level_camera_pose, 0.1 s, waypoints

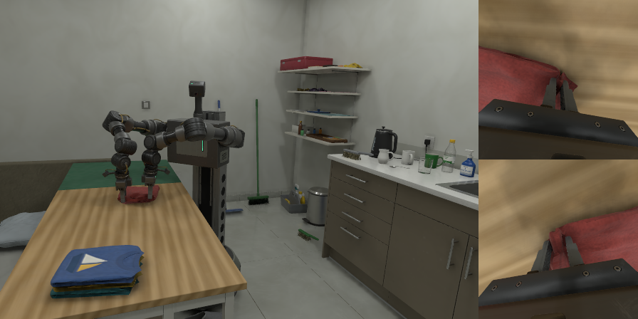R -580 574 1583, -3 99 15, -16 -15 98, 29. L -449 563 1609, -6 100 4, 16 4 -99, 10. Base. Camera 592, 1 21 98, 100 -4 0
R355644646497599515484485598029 L388641652494600504516504401010 B500500500

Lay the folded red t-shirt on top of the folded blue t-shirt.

R355644647497598517484483597024 L388641652494600504516504401008
